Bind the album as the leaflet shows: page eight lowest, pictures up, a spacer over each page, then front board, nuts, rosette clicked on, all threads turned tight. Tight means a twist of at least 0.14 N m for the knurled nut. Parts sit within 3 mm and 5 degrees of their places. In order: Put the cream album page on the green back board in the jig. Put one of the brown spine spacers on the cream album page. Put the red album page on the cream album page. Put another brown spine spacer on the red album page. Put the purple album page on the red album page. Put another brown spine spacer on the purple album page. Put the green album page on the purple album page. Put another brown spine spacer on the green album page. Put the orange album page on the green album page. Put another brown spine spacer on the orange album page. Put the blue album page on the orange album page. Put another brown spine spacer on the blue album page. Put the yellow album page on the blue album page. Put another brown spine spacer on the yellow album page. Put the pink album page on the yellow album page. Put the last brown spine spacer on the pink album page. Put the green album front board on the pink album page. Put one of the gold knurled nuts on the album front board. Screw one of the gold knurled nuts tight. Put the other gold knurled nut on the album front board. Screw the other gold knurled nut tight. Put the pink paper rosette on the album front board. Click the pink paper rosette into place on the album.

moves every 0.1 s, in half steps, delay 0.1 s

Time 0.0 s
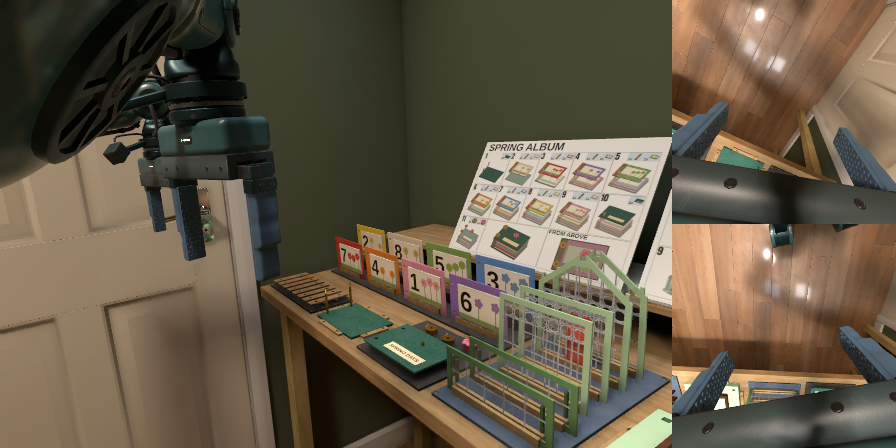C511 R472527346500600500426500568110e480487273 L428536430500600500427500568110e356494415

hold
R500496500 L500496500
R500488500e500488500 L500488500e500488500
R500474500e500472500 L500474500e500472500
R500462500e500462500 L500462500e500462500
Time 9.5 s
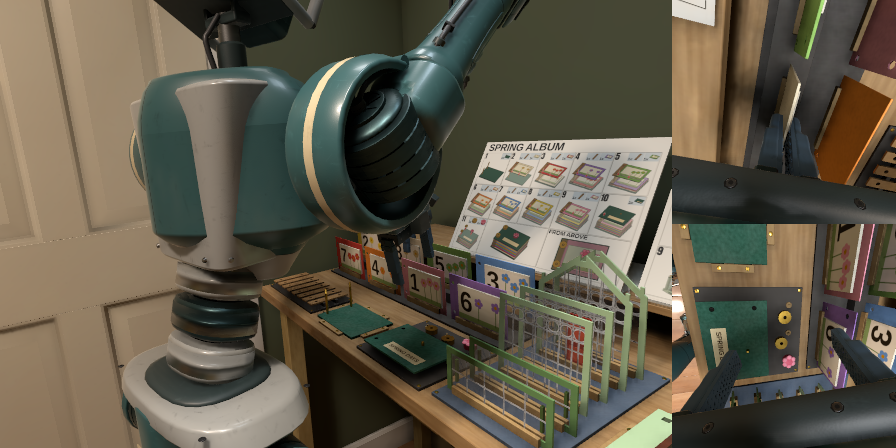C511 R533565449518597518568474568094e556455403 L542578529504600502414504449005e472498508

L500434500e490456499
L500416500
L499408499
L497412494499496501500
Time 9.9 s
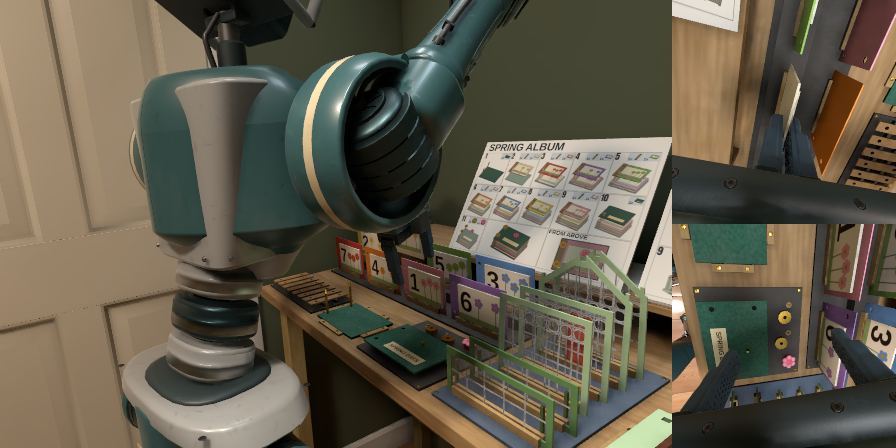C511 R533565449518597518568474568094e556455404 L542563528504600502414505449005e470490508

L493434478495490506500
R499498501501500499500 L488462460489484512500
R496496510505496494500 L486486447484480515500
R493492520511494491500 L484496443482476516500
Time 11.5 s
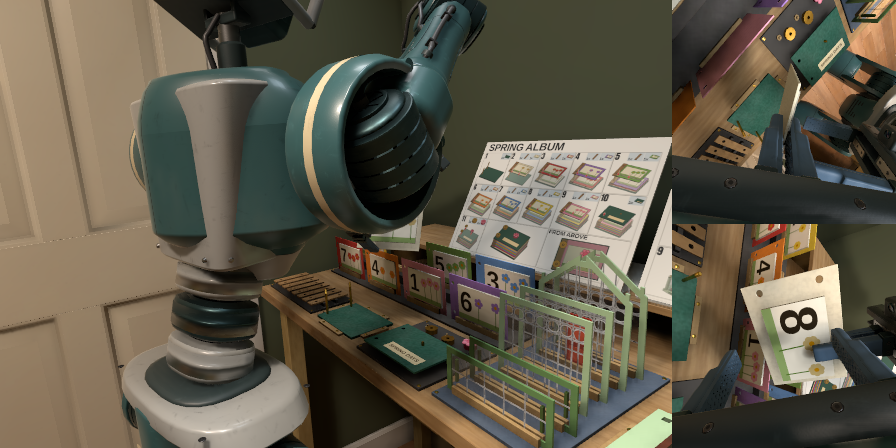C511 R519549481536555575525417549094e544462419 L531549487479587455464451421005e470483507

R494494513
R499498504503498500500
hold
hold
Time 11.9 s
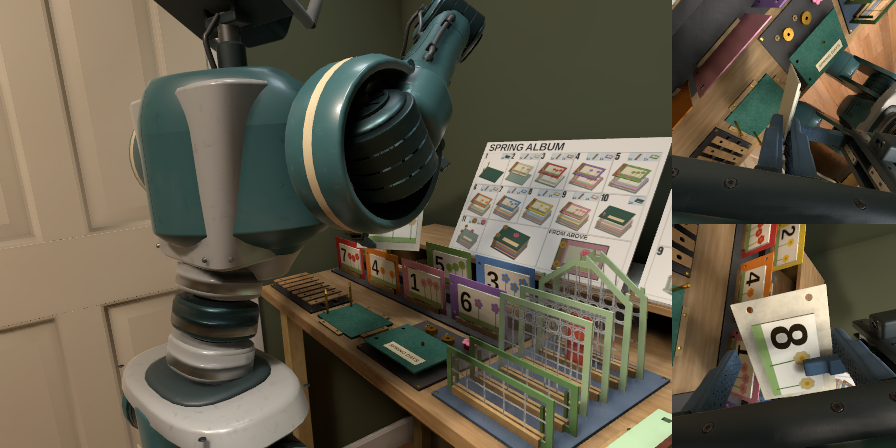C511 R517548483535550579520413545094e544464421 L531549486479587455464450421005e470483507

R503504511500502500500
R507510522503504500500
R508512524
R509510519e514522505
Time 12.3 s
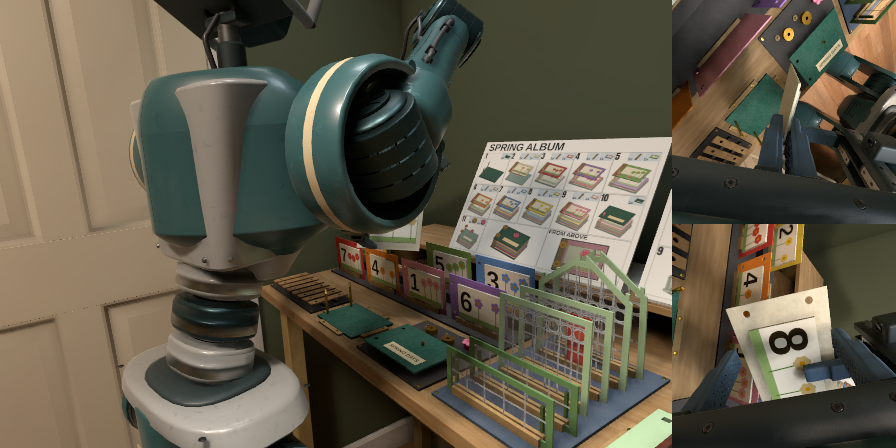C511 R518549486537549579521413544094e544466422 L531549487479587455464450421005e470483507

R508508515e523526502 L500500500
R505506512500500500460e517520502
R502504507500500500460e510512501
R500502503500500500460e506504500
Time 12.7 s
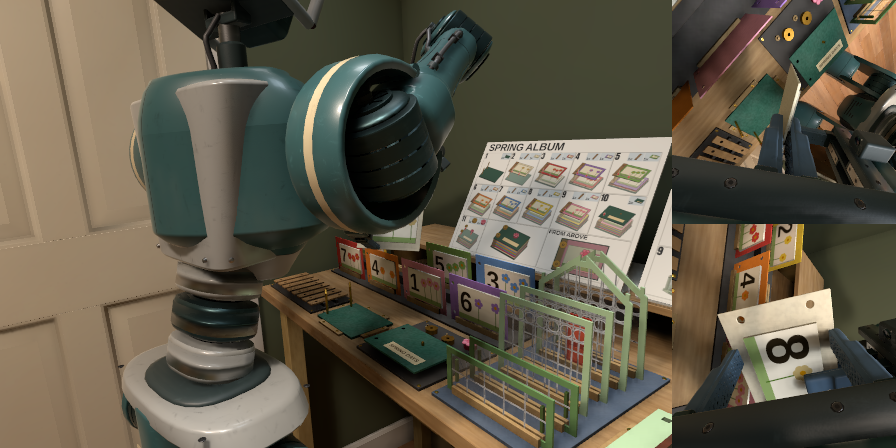C511 R520551489537549579521413544085e547471422 L531549487479587455464450421005e470483507

R500502500500500500460e503502500
R500500500500500500460
R500500500500500500490
R500500500500500500490
R500500500500500500490
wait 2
L500498500500500500521
hold
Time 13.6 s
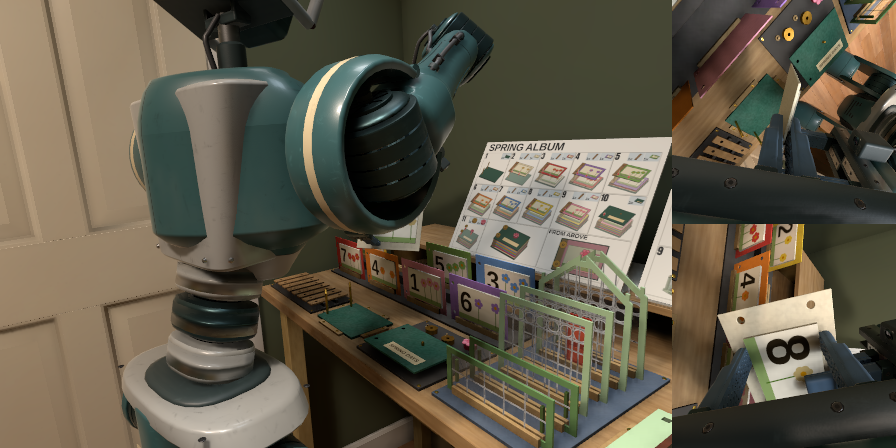C511 R520551489537549579521413544071e548471422 L531549487479587455464450421005e470483507

hold
L500498503
L505482510
L509464519
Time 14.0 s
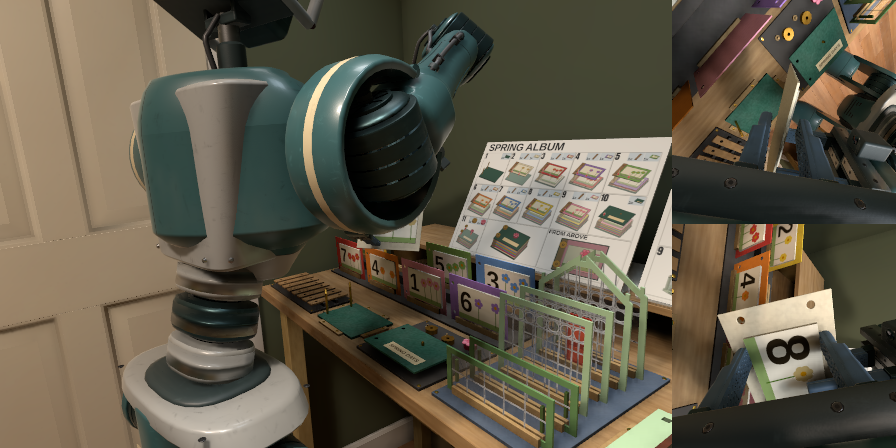C511 R520551489537549579521413544071e548471423 L531549487479587455464450421026e470483507

L509450532
R500502500499500501500 L501446544503504497500
R497506497495502506500 L476476559510514492500
R493512493488508511500 L448512572518522489500
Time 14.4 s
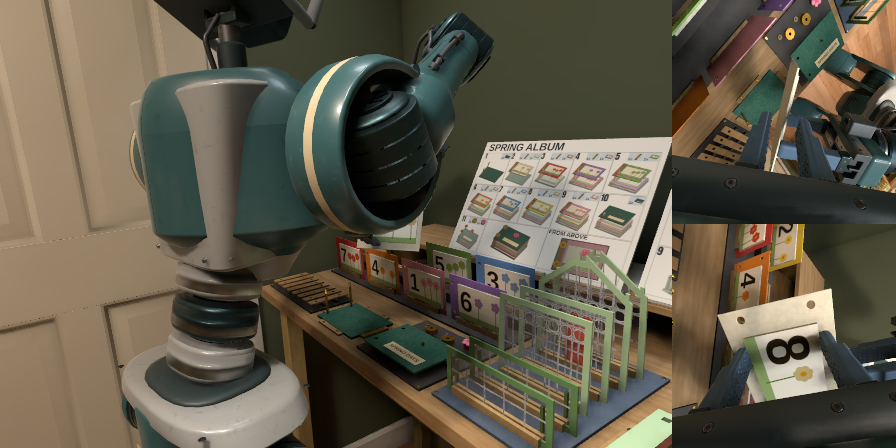C511 R520551489537550579522413544071e548471422 L532539494480587456463451421026e470480506

R487522491481514518500 L435530578519526488500e435488527
R482528490474518523500 L432534579519526488500e431490526
R481532485472520526500 L432538573519524488500e426494525
R478532483469520529500 L431542564516524488540e426500522
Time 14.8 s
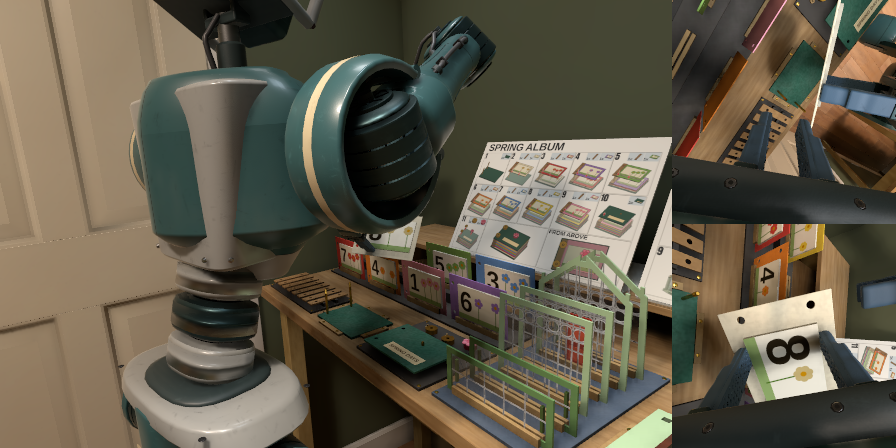C511 R517556487537564568537423553071e549473423 L519544510481594472445466424026e458478511

R478532483467520527500 L432546557515522489540
R478532483467520527500 L432552549515520489540
R478530483470520527500 L430560539512516489540e417534520
R478530483470522527500 L428564532508514491540e417544517
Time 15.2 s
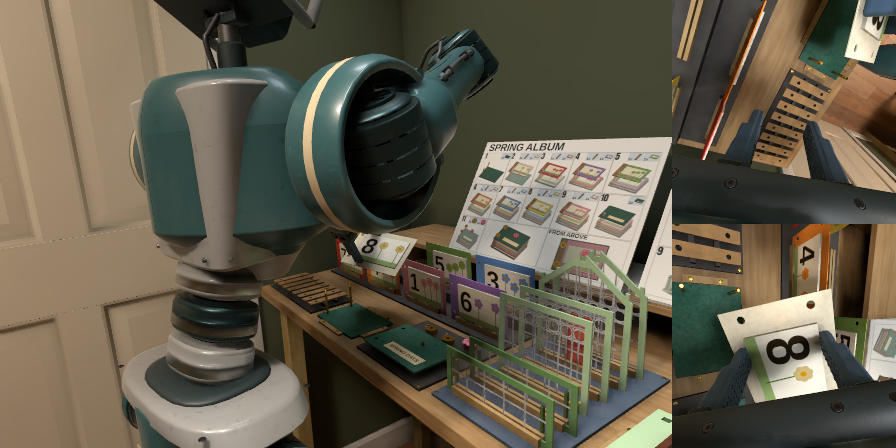C511 R512563484529585544559448561071e550478424 L504554523486598486430481431047e441480516

R476530481469522529500 L429568525507514493540
R475530480467520527500 L429572522507514493540e425546505
R475528483469520526500 L429572522507514493536e422548500
R474528484472520526500 L429572522508512491500
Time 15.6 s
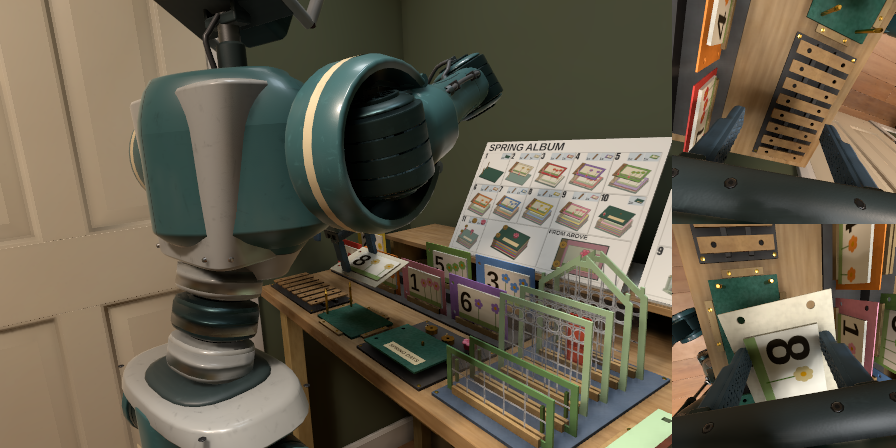C511 R507569480515597519577477559071e552486425 L488569528492599493422489439083e424489519

R477532493478516521500 L433568520508512491500e431544489
R483536501485510514500 L434564519507512493500
R486538509 L447552517504510496500
R491536513 L464536510503506497500
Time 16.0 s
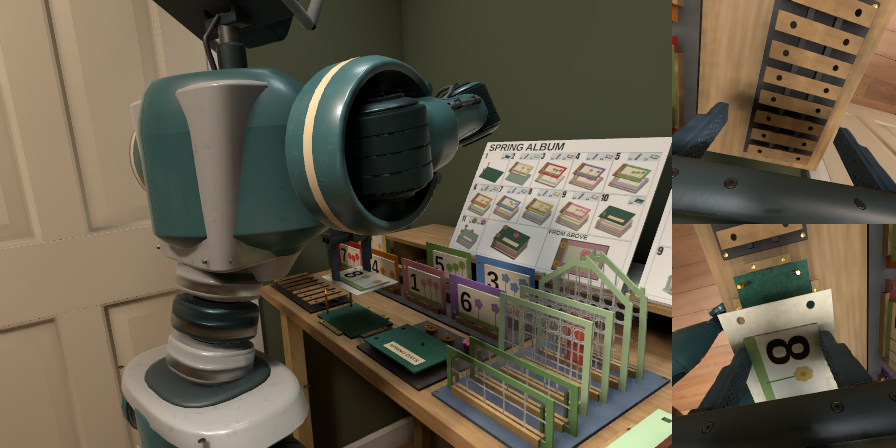C511 R502576478500600501586499551071e552496427 L473584533498600499416498446110e408499516

R495522509 L482518505
R499506504
R500500500500500500500 L500500500500500500500
R500500500
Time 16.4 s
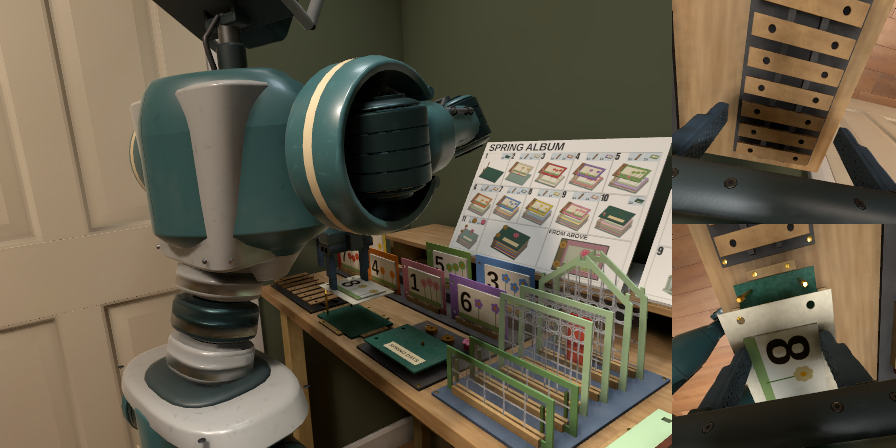C511 R501581480500600500586500551071e549500429 L468589534500600500414500449110e405501515

R499500501
R493504510
R488506516
R489506515
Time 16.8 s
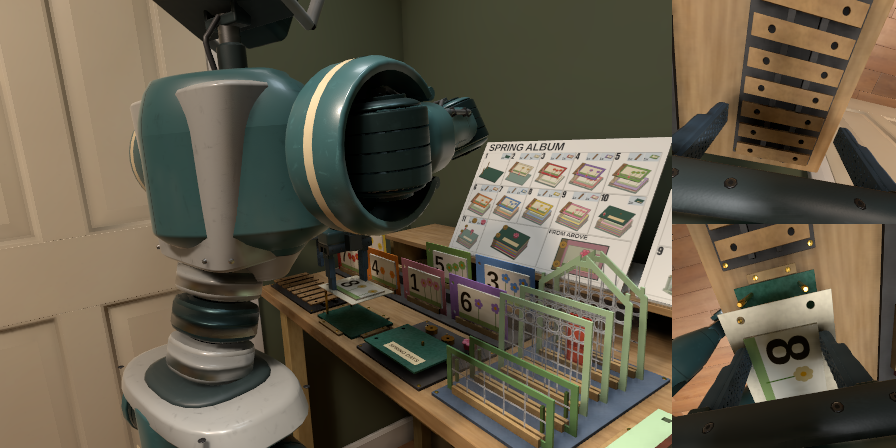C511 R500582481500600500586500551071e548500430 L468589534500600500414500449110e404501515

R493506510
R497508506
R500510503
R500514500
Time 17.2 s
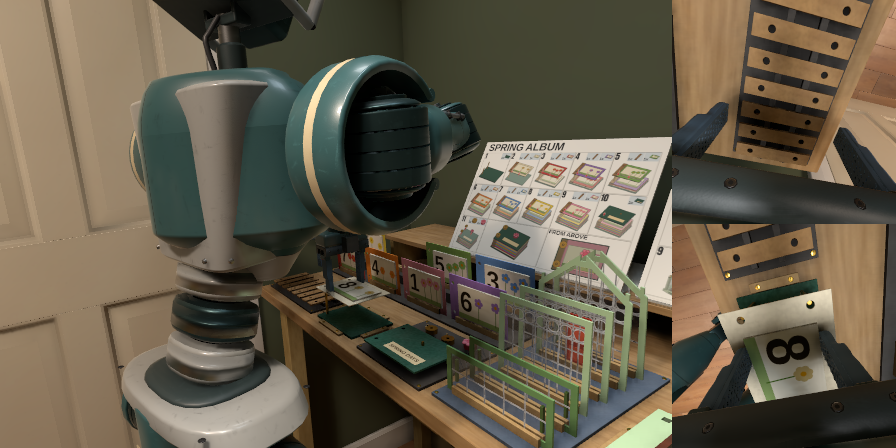C511 R499583483500600500586500551071e546502431 L468589534500600500414500449110e405501515

R500514500
R500508500
R500502500
hold
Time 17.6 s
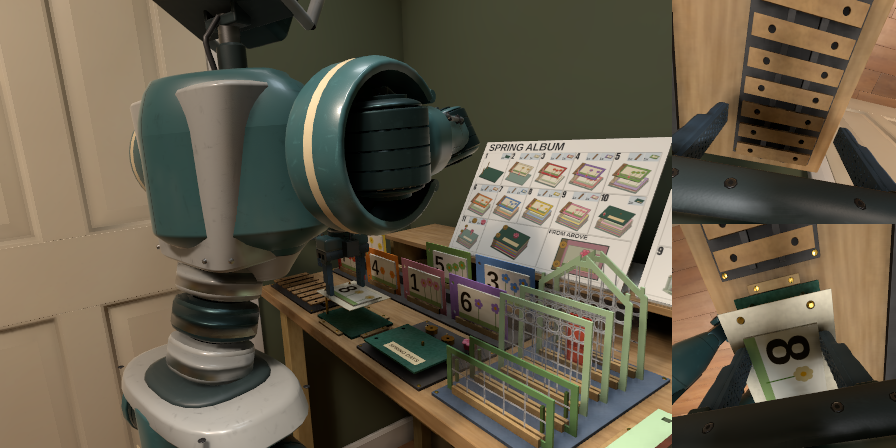C511 R499586483500600500586500551071e545504431 L468589534500600500414500449110e405501515

R500500500
R500504500
R500522500
R500540500
R500552500
R500552500
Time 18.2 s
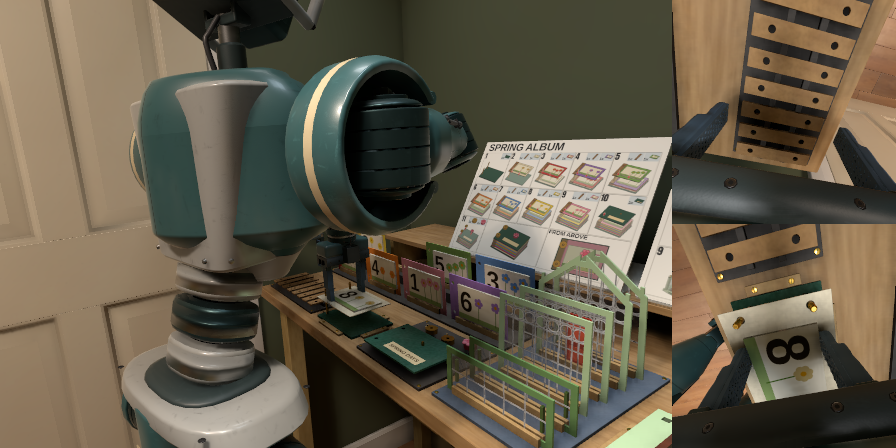C511 R499590483500600500586500551071e545507432 L468589534500600500414500449110e405501515

R500540500499498499500e494536497
R500526500e498532496
R499512499
R500504500500502500515
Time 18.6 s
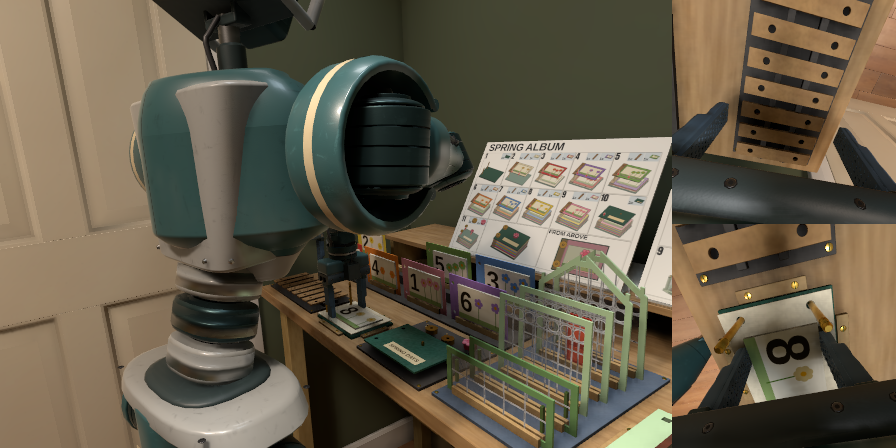C511 R498599483501600499586500552071e543514432 L468589534500600500414500449110e405501515

hold
hold
hold
R500496500
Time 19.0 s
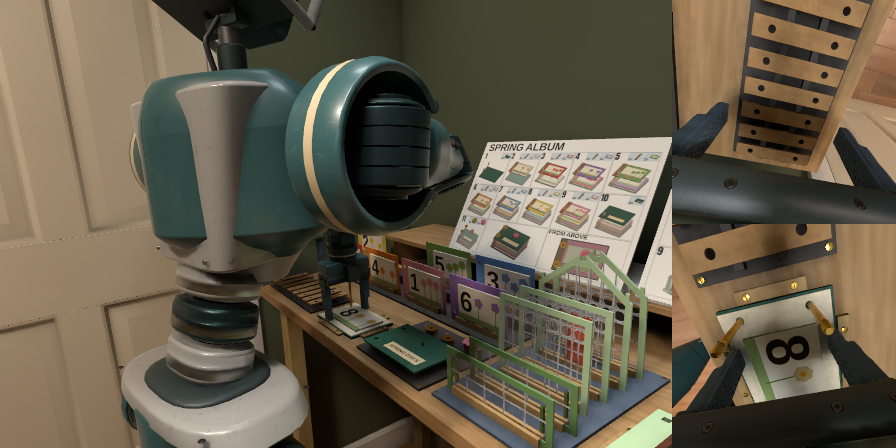C511 R499600483501600499586500551086e543515432 L468589534500600500414500449110e404501515

R500478500
R500456500
R501432499
R507416493501498499508 L501500499
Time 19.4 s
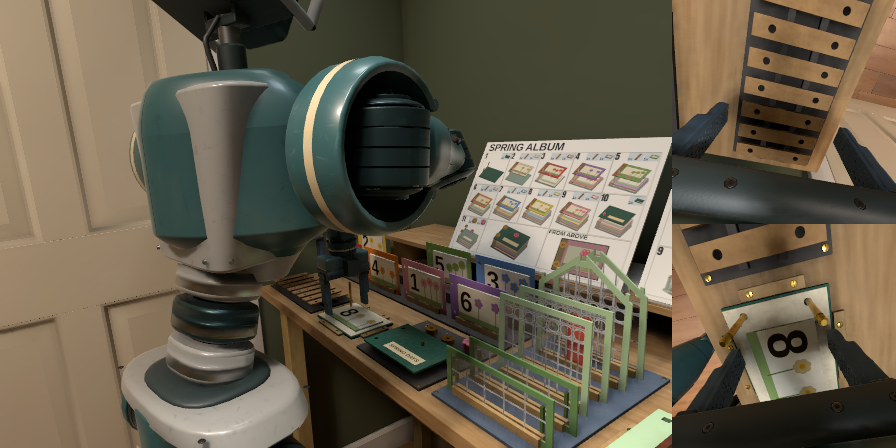C511 R498595483501600499586500551086e544512431 L468589534500600500414500449110e404501515

R530426473504494496500 L508500485
R553448448507488493500 L518502471
R567462434509486490500 L530502452
R571466430509486487500 L538504437
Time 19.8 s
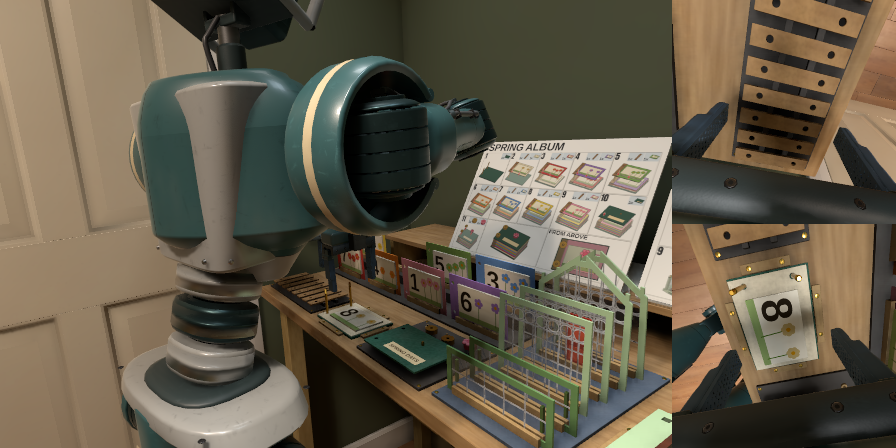C511 R504580477504600503583495555094e554500427 L470589531500600500414500449110e406501516

R571466427508484488500 L542504430
R571466427508484488500 L543504428
R571468430508484488500 L543504428e546494512
R566470436508486488500 L539506433
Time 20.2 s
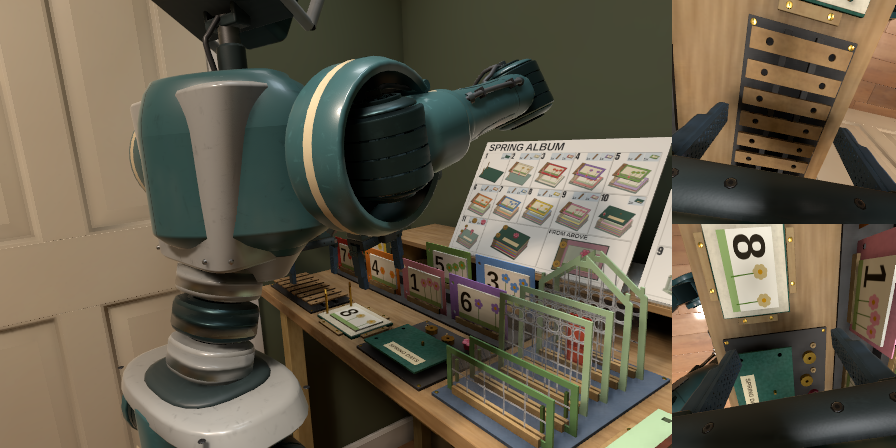C511 R520572462512599512575483564094e568489413 L479590516499600500414500449110e413501518

R553476448507490490500 L531504447
R536484463504492493500 L524502462
R517492481 L512502481
R505498494
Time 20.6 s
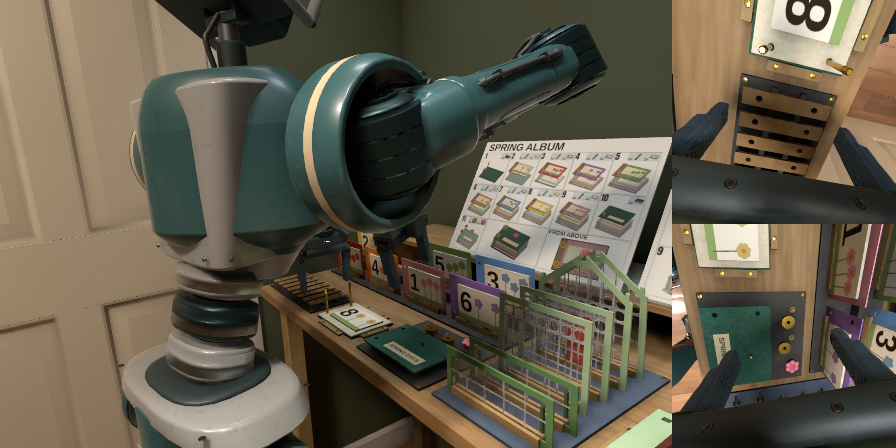C511 R532566450518597518568474569094e577482399 L486591504499600500414499449110e422501520

L500500500
hold
L500502500
R501500501 L499514499501502499500
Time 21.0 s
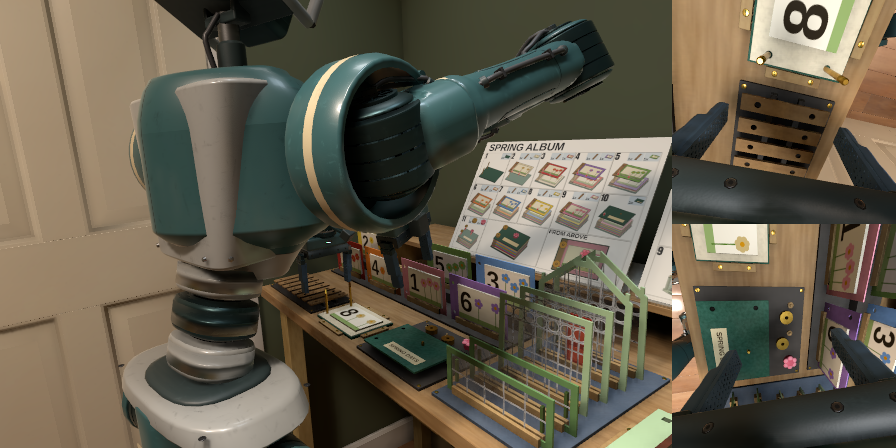C511 R532566449518597518568474569094e577482398 L487591504499600500414499449110e423501520

L498528496
R501500501 L500532497
L500530500
L500524500
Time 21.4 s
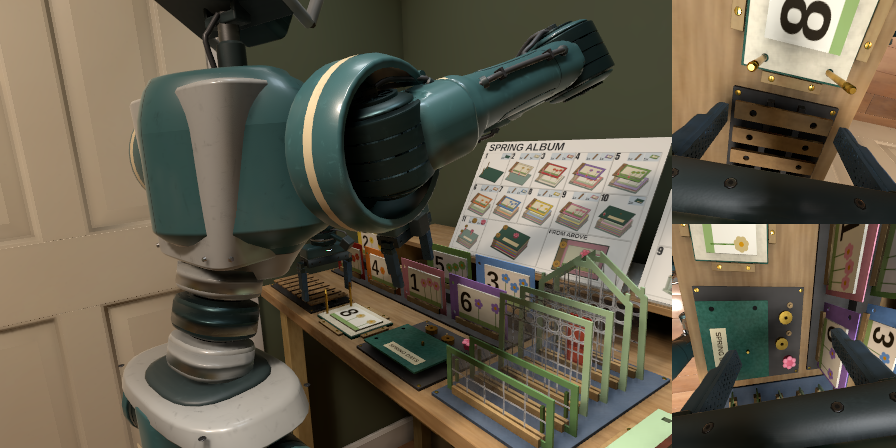C511 R533566449518597518568474569094e577482398 L486596503500600500414500450110e424503520

L500516500
L500508500
L500502500499500499480
L500502500
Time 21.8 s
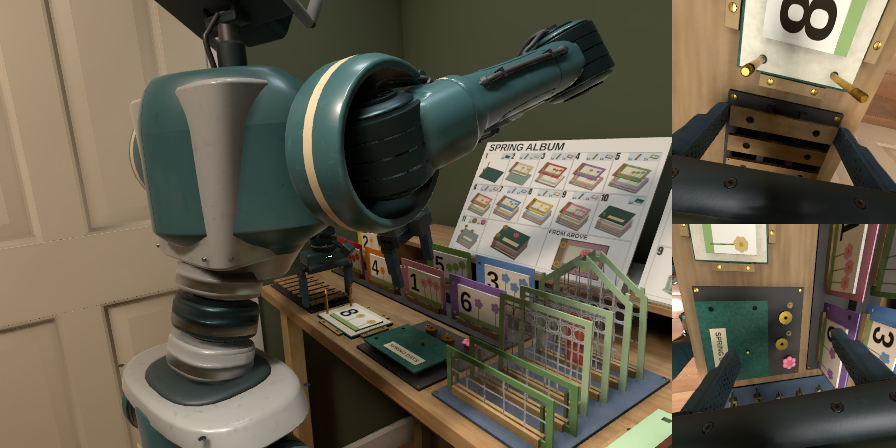C511 R533566449518597518568474569094e577482398 L486600503500600500414500450110e425505520

L500502500500500500500
hold
L500500500
L500488500
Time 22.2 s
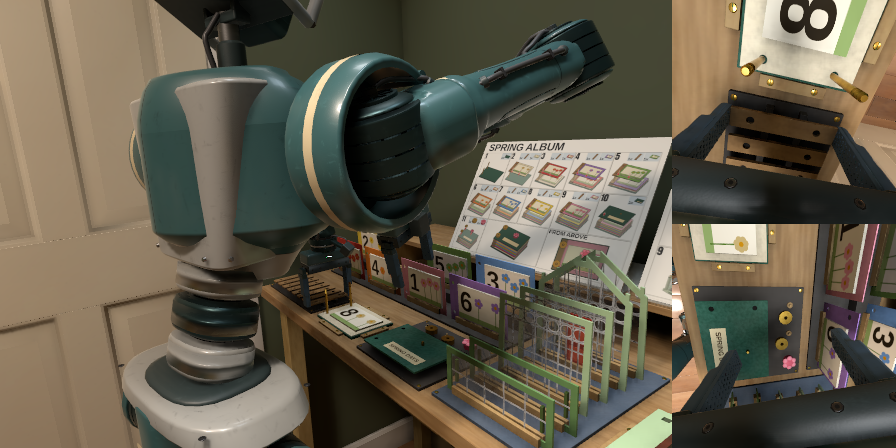C511 R533566449518597518568474569094e577482398 L486599503500600500414500450104e425505520

L500472500
Re501500499 L500450500e487472499
L500438497
L506444487
